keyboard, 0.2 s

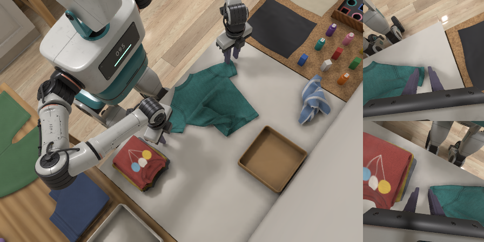R -167 1037 328, 0 100 0, 39 0 92, 31. L 103 1037 655, -1 100 0, 83 1 56, 31. Base. Camera 1065, -9 93 35, 100 10 0

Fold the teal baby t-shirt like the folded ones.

R> d9 r26 s2 e6 z9 L> d6 r26 s5 q6 z9
